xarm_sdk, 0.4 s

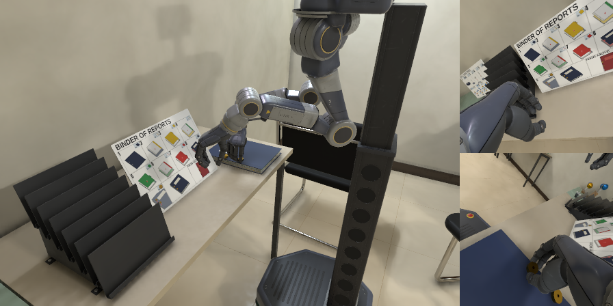R 418 -82 46, 0 0 -100, -18 98 0, 15, tips 16 31 125, 21 63 126, 4 59 125, -13 56 122, -28 59 109. L 343 301 241, 0 0 -100, -97 -26 0, 20, tips 15 -29 124, 21 -64 126, 4 -64 125, -12 -65 122, -28 -67 109. Base. Camera -96 1077 739, 39 -80 -47, -90 -44 -1
right.set_servo_cartesian([417.9, -82.5, 46.1, 179.8, 0.1, -169.8])
right.set_gripper_position(136)
right.move_thumb(16.5, 30.7, 124.6)
right.move_index(21.3, 63.0, 125.7)
right.move_middle(4.2, 59.0, 124.6)
right.move_ring(-12.7, 56.3, 122.0)
right.move_little(-27.5, 58.9, 109.2)
left.set_servo_cartesian([342.9, 301.3, 240.7, 179.9, 0.0, -74.9])
left.set_gripper_position(177)
left.move_thumb(15.1, -29.4, 124.2)
left.move_index(21.0, -64.2, 125.5)
left.move_middle(4.1, -64.5, 125.3)
left.move_ring(-12.5, -65.0, 121.7)
left.move_little(-27.6, -67.2, 109.2)
base.move(0.0, 0.0, 0.0)

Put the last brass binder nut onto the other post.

right.set_servo_cartesian([417.7, -83.6, 43.5, 180.0, 0.0, -206.7])
right.set_gripper_position(6)
right.move_thumb(17.7, 47.5, 119.4)
right.move_index(20.4, 51.3, 122.2)
right.move_middle(4.3, 56.7, 123.7)
right.move_ring(-12.7, 56.2, 122.0)
left.set_servo_cartesian([343.3, 301.5, 240.6, 179.9, 0.1, -74.9])
left.set_gripper_position(172)
left.move_thumb(15.1, -29.8, 124.4)
left.move_index(21.0, -64.7, 125.5)
left.move_middle(4.1, -64.0, 125.5)
left.move_little(-27.6, -67.1, 109.1)
